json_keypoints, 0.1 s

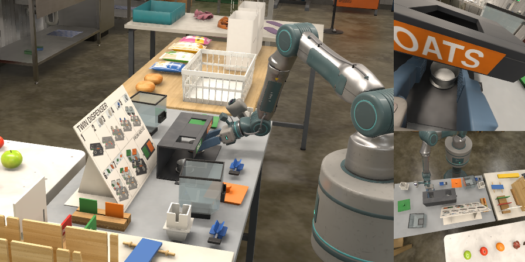R 680 -305 36, 90 16 -41, 17 -99 -1, 66. Base. Camera -29 1536 888, 34 -86 -38, -92 -38 4
{"arm": {"points": [572.2, -324.3, 84.6, 672.7, -262.7, 36.1, 687.3, -347.2, 35.1]}, "base": [0.0, 0.0, 0.000]}

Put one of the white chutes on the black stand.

{"arm": {"points": [573.1, -325.0, 85.0, 673.6, -263.6, 36.3, 688.2, -348.1, 35.4]}, "base": [-0.1, 0.1, 0.000]}
